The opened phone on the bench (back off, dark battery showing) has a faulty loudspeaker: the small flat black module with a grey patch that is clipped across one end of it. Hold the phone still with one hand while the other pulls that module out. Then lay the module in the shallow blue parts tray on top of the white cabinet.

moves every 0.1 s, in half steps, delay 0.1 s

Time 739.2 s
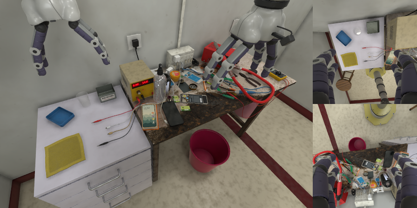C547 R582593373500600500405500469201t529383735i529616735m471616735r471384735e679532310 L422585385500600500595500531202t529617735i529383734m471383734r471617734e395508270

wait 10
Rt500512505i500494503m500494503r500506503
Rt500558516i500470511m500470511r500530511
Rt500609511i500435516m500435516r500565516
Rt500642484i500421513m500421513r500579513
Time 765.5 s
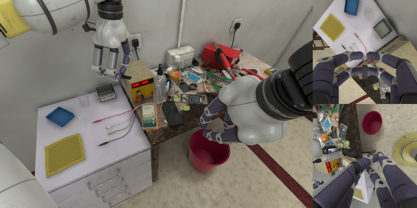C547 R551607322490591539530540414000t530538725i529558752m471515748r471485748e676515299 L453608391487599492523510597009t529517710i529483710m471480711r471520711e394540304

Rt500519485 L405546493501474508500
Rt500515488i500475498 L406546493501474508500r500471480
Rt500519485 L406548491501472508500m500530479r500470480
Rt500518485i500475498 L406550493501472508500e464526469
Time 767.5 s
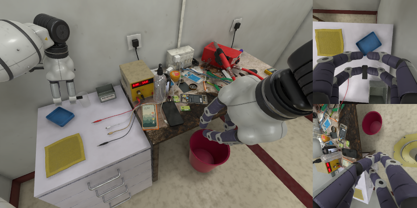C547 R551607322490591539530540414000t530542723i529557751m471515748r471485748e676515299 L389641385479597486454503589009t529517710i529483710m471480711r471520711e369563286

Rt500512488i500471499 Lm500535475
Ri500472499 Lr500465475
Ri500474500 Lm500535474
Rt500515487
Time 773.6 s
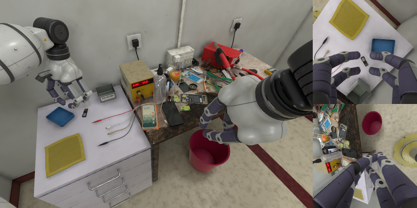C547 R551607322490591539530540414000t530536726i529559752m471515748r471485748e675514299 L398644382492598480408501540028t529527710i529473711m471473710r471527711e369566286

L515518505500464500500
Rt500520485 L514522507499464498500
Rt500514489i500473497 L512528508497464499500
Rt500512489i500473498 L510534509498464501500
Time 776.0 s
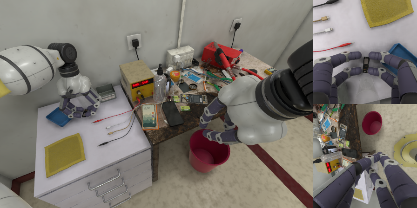C547 R551607322490591539530540414000t530541723i529559752m471515748r471485748e676515299 L404670386504597476401500483021t529524711i529477710m471476710r471523711e371573293

Rt500514488i500473498 L500504500
Ri500475498 L500504500
Rt500516487i500474498
Lt500495500i500505500m500505500r500495500
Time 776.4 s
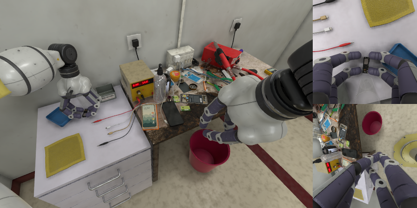C547 R551607322490591539530540414000t530540723i529556752m471515748r471485748e676515299 L404671386504597476401500483022t529524711i529476711m471476710r471523710e371573292

Rt500515487i500474499
Rt500516485i500474500 Lt500495500i500505500
Rt500514487 Lt500501500i500501500m500500501r500500501
Rt500514488i500473499 Lt500498498i500506497m500506497r500494497
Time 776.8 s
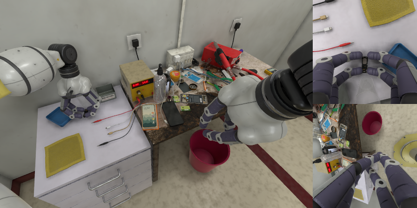C547 R551607322490591539530540414000t530541723i529557752m471515748r471485748e676515299 L404671386504597477401500483012t529519711i529481711m471480710r471520710e371573292

Ri500475499 Lt500492494i500514491m500514492r500486492
Rt500515488i500474498 Lt500485491i500522486m500523486r500477486
Rt500516487i500475498 Li500519488m500525485r500475485
Rt500515488i500475498 Lt500494497i500510495m500522487r500478487
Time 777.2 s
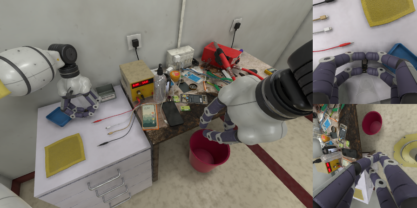C547 R551607322490591539530540414000t530539724i529557752m471515748r471485748e676515299 L404671386504597477401500483000t529514707i529490705m471480710r471520710e371573292

Rt500514488i500474499 Lt500498499i500504498m500518491r500482491
Lt500502501i500499501m500513494r500487494
Rt500513488 Lt500505502i500494503m500507497r500493497
Rt500514487i500473500 Lt500508503i500489505m500502499r500498499
hold
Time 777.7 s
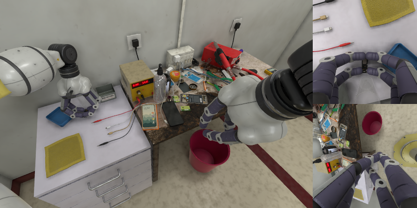C547 R551607322490591539530540414000t530540723i529557752m471515748r471485748e676515299 L404671386504597476401500483000t529514707i529490705m471480710r471520710e371573292

Ri500474499 Lt500501500i500499500m500507497r500493497
Rt500515487i500475499 L499500498t500492496i500511494m500514492r500486492
Rt500516487 L499498498t500486493i500520489m500523487r500477487
Ri500477498 L500496500t500487493i500519489m500525485r500475485
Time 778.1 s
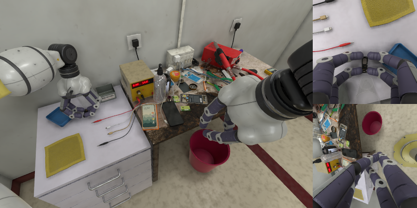C547 R551607322490591539530540414000t530539724i529557752m471515748r471485748e676515299 L404671386504597476401500483006t529518708i529486707m471480710r471520710e371573292

Rt500515488i500476498 L501492502t500493496i500511494m500524486r500476486
Rt500515489i500475498 L501490502t500497498i500506497m500520489r500480489
Rt500514489i500474498 L500486500t500501500i500501500m500515492r500485492
L500484500t500505502i500495502m500510495r500490495
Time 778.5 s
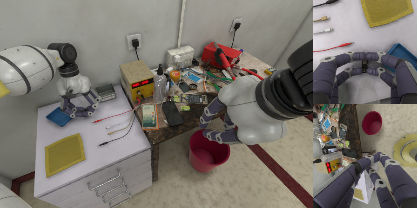C547 R551607322490591539530540414000t530541723i529556751m471515748r471485748e676515299 L404669386504597476401500483000t529512705i529492704m471480710r471520710e371573292

Rt500513488i500474499 L500478500t500507503i500490504m500504498r500496498
Ri500473499 L500476500t500507503i500489505m500502499r500498499
Rt500513488i500473500 L500476500t500501500i500498501m500507496r500492496
Rt500513487i500473500 L500480500t500493497i500510495m500515492r500485492
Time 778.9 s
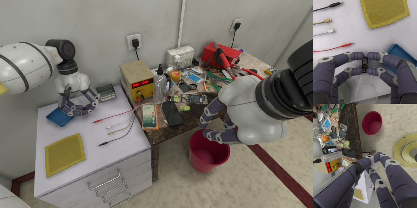C547 R551607322490591539530540414000t530541723i529557752m471515748r471485748e676515299 L404665386504597476401500483010t529519708i529484707m471480710r471520710e371572292

Rt500514487i500473500 L500484500t500486493i500521488m500524486r500476486
Rt500515487i500476500 L500488500t500487494m500525485r500475485
Ri500475499 Lt500493497i500511495m500524486r500476486
Rt500523481i500476499 Lt500497499i500505498m500520489r500480489
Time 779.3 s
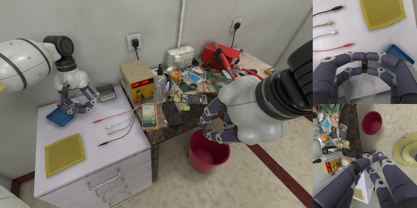C547 R551607322490591539530540414000t530538724i529558752m471515748r471485748e676515299 L404662386504597476401500483000t529513705i529492703m471480710r471520710e371571291

Ri500476498 Lt500501500i500501500m500515492r500485492
Rt500518486i500477498 Lt500504501i500495502m500510495r500490495
Rt500514489i500474498 Lt500507503i500490504m500504498r500495498
Rt500515488i500472497 Lt500508503i500488505m500501499r500498499
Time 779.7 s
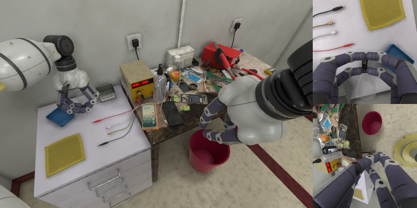C547 R551607322490591539530540414000t530542722i529558752m471515748r471485748e676515299 L404661386504597476401500483000t529514706i529492704m471480710r471520710e371571292

Rt500514488i500473498 L491496495500504500500t500502501i500497501m500507497r500493496
Rt500512489i500472498 L483494490503508501500t500493496i500509495m500514492r500485492
Ri500470499 L465490484504514500500t500486493i500520489m500523487r500477487
Rt500512489i500473499 L451488481506520500500t500487493i500519489m500525485r500475485e476500462
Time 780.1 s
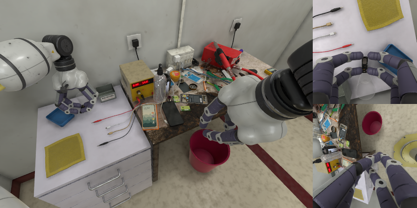C547 R551607322490591539530540414000t530543722i529557751m471515748r471485748e676515299 L402661385503597477401500486007t529518708i529485707m471480710r471520710e370571290

Ri500471499 L442490480506524500500t500493496i500512494
Rt500513488i500474500 L440494481506524500500t500497499i500506497m500520489r500479488
Rt500513487 L439500484504524500500t500501501i500501500m500515492r500484492
L438502486503524503500t500504502i500496502m500510495r500490494
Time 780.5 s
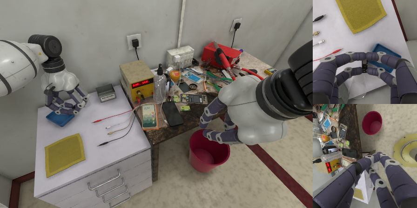C547 R551607321490591539530540414000t530541723i529557752m471515748r471485748e676515299 L390659381500598481400501502000t529512705i529492703m471480710r471520710e365572282

Rt500515487i500475500 L440506490503522503500t500507503i500491504m500505498r500495497
Ri500476499 L440510490506522504500t500508504i500488506m500502500r500498499
Rt500516487 L443520493506524504500t500502501i500497502m500507497r500492496
Rt500517487i500476499 L451524496504522505500t500493497i500509496m500515492r500485492
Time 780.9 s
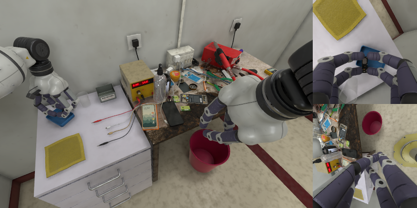C547 R551607322490591539530540414000t530537725i529560752m471515748r471485748e676515299 L377660379497599485402500520009t529519708i529485707m471480710r471519710e361576275

Ri500475499 L466526501503516503500t500486492i500520488m500523486r500477486
Rt500520485i500475498 L482524503502512504500t500487493i500518489m500525485r500475485
Rt500518487 L494520500t500493496i500510494m500524486r500477486e500498500
L500514500501502502500t500498499i500504498m500519489r500481489
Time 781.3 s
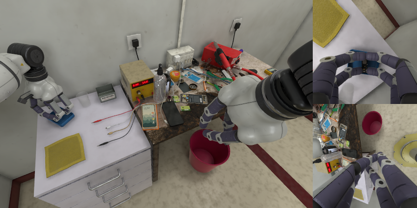C547 R551607322490591539530540414000t530537725i529558752m471515748r471485748e676515299 L369665379494599487405498532000t529513705i529492703m471480710r471519710e359579272

Ri500473497 L500510500t500502501i500499501m500514493r500486493
Rt500512489i500473498 L500510500t500505503i500494503m500509496r500491496
Rt500512489i500472498 Lt500508504i500489505m500504498r500497499
Ri500471499 Lt500506503i500492504r500496498
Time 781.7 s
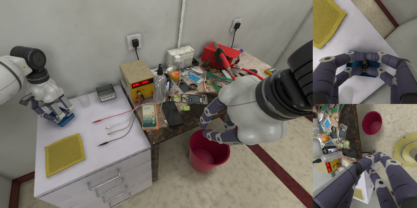C547 R551607322490591539530540414000t530542723i529557751m471515748r471485748e676514299 L369667379493599488406497533000t529514706i529491704m471480710r471519710e359579272

Rt500512489 Lt500499499i500501499m500510494r500490494
Rt500513488 L500500500t500491495i500513493m500517490r500483490
Ri500474500 Lt500486492i500520488m500524485r500476485
Li500515491m500525485
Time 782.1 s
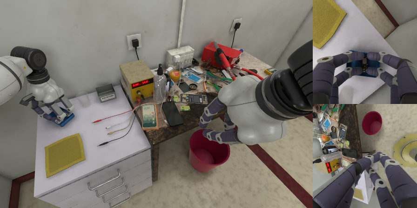C547 R551607322490591539530540414000t530541723i529556752m471515748r471485748e676514299 L369668379493599488406497533003t529516707i529488705m471480710r471519710e359579272

Rt500514487 Lt500495497i500508495m500522487r500478487
Ri500475500 Lt500503501i500496501m500511493r500489493
Rt500515487i500474499 Lt500513505i500484506m500498499r500502499
Ri500477499 Lt500516505i500479507m500494500r500507500
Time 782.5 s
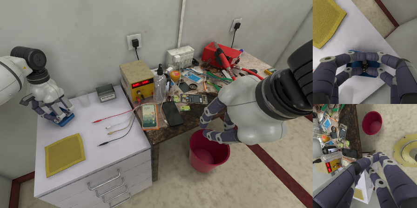C547 R551607322490591539530540414000t530539724i529558752m471515748r471485748e676514299 L369668379493599488406497533000t529513705i529492703m471480710r471519710e359579272

Rt500517487i500476499 Lt500512504i500483506m500493501r500508501
Ri500476498 Li500492503
Rt500522484i500475498 Lt500500501r500502501
Rt500518487
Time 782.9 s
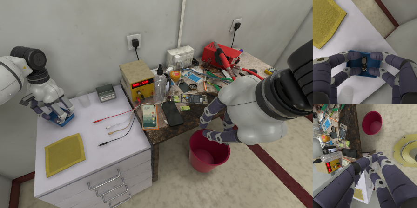C547 R551607322490591539530540414000t530537725i529558753m471515748r471485748e676514299 L369668379493599488406497533030t529528710i529472710m471474711r471526710e359579272

Rt500514489i500474497 Li500501500
Rt500512489i500472498 Lt500499500
Ri500472499
Rt500512489 Lt500499500i500501500
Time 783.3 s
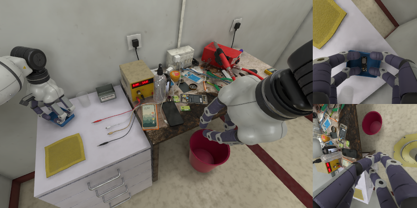C547 R551607322490591539530540414000t530542722i529557751m471515748r471485748e676514299 L369668379493599488406497533029t529527711i529473710m471473711r471526711e359579272

Rt500512488i500471499
Ri500473500
hold
Rt500515487 L500496500
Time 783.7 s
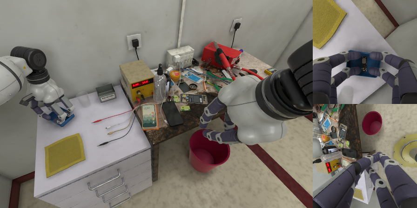C547 R551607322490591539530540414000t530539723i529557752m471515748r471485748e676514299 L369668379493599488406497533027t529527711i529473710m471473711r471526711e359579272

Ri500476500 L500492500
Rt500516487i500475499 L502482499
Rt500518485i500478499 L503470497
Ri500475498 L507452491
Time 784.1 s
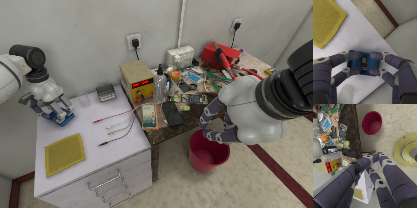C547 R551607322490591539530540414000t530538724i529559752m471515748r471485748e676514299 L369666379493599488406497533027t529527711i529474710m471473711r471526711e359578272

Rt500518486i500474498 L515436483
Ri500474497 L523426478
Ri500473498 L531428470
Rt500515486 L534432467e496488484
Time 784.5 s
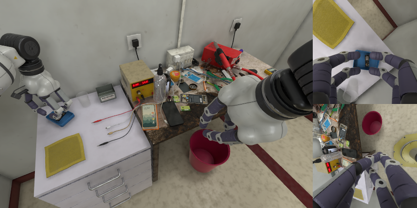C547 R551607322490591539530540414000t530542723i529557751m471515748r471485748e676515299 L372654375493599489406497533027t529527711i529474710m471473711r471526711e358577269

Rt500512489i500471499 L538438461e497488486
R500500500 L535444464e497490488
Rt500513488 L526456474e500490494
Ri500474500 L516472485
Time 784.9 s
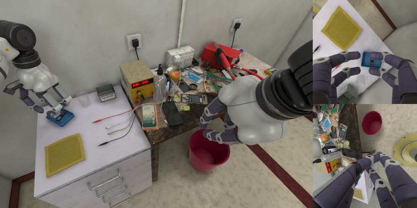C547 R551607322490591539530540414000t530541723i529557752m471515748r471485748e676515299 L380640368492599490406496533027t529527711i529474710m471473711r471526711e356576264

L506488493
Rt500514487i500473500
Ri500475500
Rt500515487i500474499
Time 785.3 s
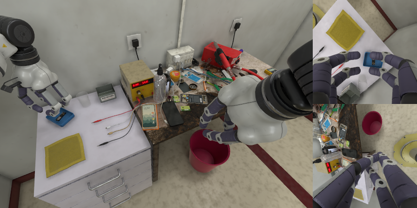C547 R551607322490591539530540414000t530538724i529559752m471515748r471485748e676515299 L382637366493599488406497533027t529527711i529474710m471473711r471526711e356575264

Ri500476499
Rt500518486
Rt500519485i500478498
Ri500476498
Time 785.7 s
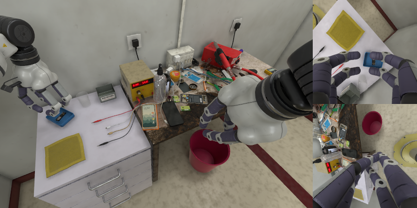C547 R551607322490591539530540414000t530540723i529558752m471515748r471485748e676515299 L382637366493599488406497533027t529527711i529474710m471473711r471526711e357575264

Ri500474497
Ri500473498
hold
Rt500515486i500471499
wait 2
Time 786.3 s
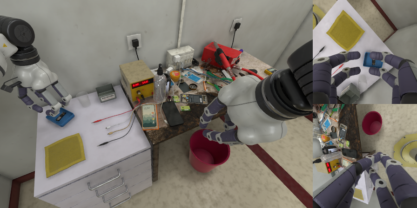C547 R551607322490591539530540414000t530542722i529557751m471515748r471485748e676515299 L382637366493599488406497533027t529527711i529474710m471473711r471526711e357575264

Rt500513487i500473500
hold
Rt500516486
Ri500476499
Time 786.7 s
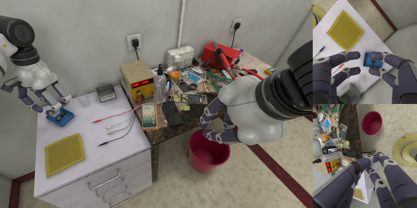C547 R551607322490591539530540414000t530539723i529557752m471515748r471485748e676515299 L382637366493599488406497533027t529527711i529474710m471473711r471526711e357575264

Rt500519485
Ri500474498
Rt500517487i500475498
Rt500513489i500473497
Ri500473498
Rt500512489i500473499
Rt500512489i500471499
Ri500471499
Rt500513488i500473500
Ri500474500
Rt500514487
Ri500475500
Rt500515487i500476499
Rt500515488i500475499
Ri500476499
Rt500519486i500476499
Rt500519486i500476498
hold
Rt500517487i500476497
Ri500473497
Rt500519483i500472498
Rt500515487
Rt500514487i500470499
Rt500514487i500472500
Ri500470499
Rt500515486i500473500
Rt500516485
hold
Rt500515486i500474499
Rt500514488i500473498
Ri500475498
Rt500514489i500474498
Rt500514489i500474498
Rt500513488i500474499
hold
Rt500513488
Ri500474500
Rt500514487
Rt500514487
Rt500515487i500476499
Rt500516488i500475498
Rt500522482i500478499
Rt500518486i500476498
Rt500514489i500473497
Rt500513490
Ri500473498
Rt500512489i500471498
Ri500473499
Ri500471499
Rt500512488i500473500
Ri500472500
Ri500474500
Ri500474499
Rt500515487i500476499
Rt500515488i500475498
Ri500476498
Ri500475498
Ri500475498
Rt500514488i500475499
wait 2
Ri500474500
Rt500514487
hold
Rt500515487i500474499
Rt500516488i500478499
Ri500475498
Rt500516487i500476498
Rt500515488i500474497
Rt500513489i500473498
Rt500513489
Ri500472499
Rt500513488
Ri500472499
Ri500474500
Ri500474500
Rt500514487
Ri500475500
Rt500515487i500476500
Ri500475499
Rt500523481i500475499
Ri500476498
Rt500518486i500474498
Rt500513490i500473498
Rt500515488i500472497
Rt500515488i500473498
Rt500514487i500472498
Ri500470498
Ri500472499
Rt500514487i500470499
Ri500473500
Rt500515486i500472500
Ri500473500
hold
Rt500516486i500473499
Ri500475499
Rt500516486i500473498
Rt500514489i500474498
Ri500473497
Ri500474498
Rt500513489i500474499
Rt500512489i500472499
hold
Rt500512488i500473500
hold
Rt500514487
Rt500515487i500476500
Rt500515487i500475499
Rt500515488i500477499
Rt500522482i500475498
Rt500518486i500475498
Rt500514489i500474498
Ri500472497
Ri500473498
hold
Rt500512489i500473499
Ri500472499
Rt500512488
Rt500513488i500473500
Ri500474500
Rt500514487
Rt500515487i500475500
Rt500515487i500477499
Rt500516488i500475499
Rt500518486i500476499
Ri500476499
Rt500520485i500475498
Rt500518487
Ri500476497
Ri500473497
Rt500512490i500473498
Rt500511490i500472499
Rt500511489i500470499
Ri500472499
Ri500472499
Rt500514488i500474500
Rt500514487
done
